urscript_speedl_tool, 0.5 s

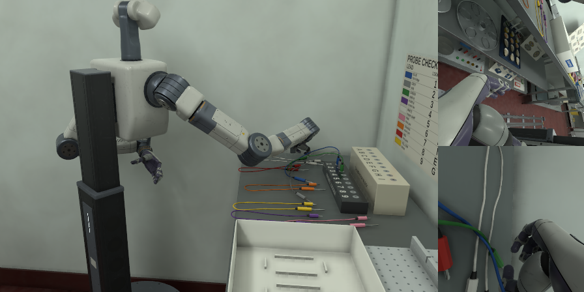R 387 562 1617, 51 77 39, -61 0 79, 11, tips 17 29 107, 18 65 108, 6 44 74, -10 41 66, -21 39 59. L -299 576 1449, -24 3 -97, -87 -46 20, 96, tips 15 12 123, 21 -106 124, 4 -106 125, -13 -107 122, -28 -104 102. Base. Camera 591, 0 31 95, 100 -1 0

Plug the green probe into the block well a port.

speedl(in_tool([0.025, -0.001, 0.043, 0.00, 0.00, 0.00]), a=5) # right
rq_move(226) # right
set_thumb([0.000, 0.000, 0.000]) # right
set_index([0.000, 0.000, 0.000]) # right
set_middle([0.000, 0.000, 0.000]) # right
set_ring([0.000, 0.000, 0.000]) # right
set_little([0.000, 0.000, 0.000]) # right
speedl(in_tool([0.000, 0.000, 0.000, 0.00, 0.00, 0.00]), a=5) # left
rq_move(0) # left
set_thumb([0.000, 0.000, 0.000]) # left
set_index([0.000, 0.000, 0.000]) # left
set_middle([0.000, 0.000, 0.000]) # left
set_ring([0.000, 0.000, 0.000]) # left
set_little([0.000, 0.000, 0.000]) # left
set_base([0.000, 0.000, 0.000])
